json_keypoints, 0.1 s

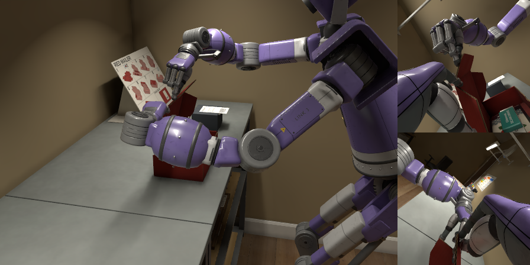R 533 144 1065, 17 37 -91, 4 93 38, 0, tips 9 41 123, 16 56 126, 6 43 74, -10 40 66. L 556 188 982, 3 -67 -74, -11 74 -67, 71, tips 15 12 123, 19 -103 125, 6 -44 74, -10 -40 66. Base. Camera 217 1180 1385, 21 -90 -37, -97 -23 0
{"right": {"points": [512.1, 99.7, 1175.0, 532.2, 134.3, 1061.4, 533.1, 152.8, 1068.9], "thumb": [8.9, 40.8, 122.5], "index": [16.2, 56.4, 125.7], "middle": [6.1, 43.3, 74.4], "ring": [-9.7, 40.1, 66.3]}, "left": {"points": [552.4, 268.5, 1070.7, 551.5, 221.6, 951.3, 561.3, 154.9, 1011.8], "thumb": [15.1, 12.1, 123.1], "index": [18.8, -103.4, 124.8], "middle": [6.3, -43.6, 74.2], "ring": [-10.0, -40.2, 66.2]}, "base": [0.0, 0.0, 0.000]}

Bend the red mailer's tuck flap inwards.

{"right": {"points": [508.0, 90.0, 1151.5, 526.9, 124.2, 1037.6, 527.8, 142.7, 1045.1], "thumb": [19.5, 36.6, 125.0], "index": [16.3, 56.0, 125.6], "middle": [5.8, 43.4, 74.8], "ring": [-9.6, 40.2, 66.7]}, "left": {"points": [534.1, 266.1, 1065.2, 545.7, 222.1, 944.9, 563.4, 155.3, 1006.8], "thumb": [15.2, 11.9, 123.6], "index": [15.2, -108.1, 123.0], "middle": [6.2, -43.7, 74.7], "ring": [-10.0, -40.2, 66.6]}, "base": [0.0, 0.1, 0.000]}
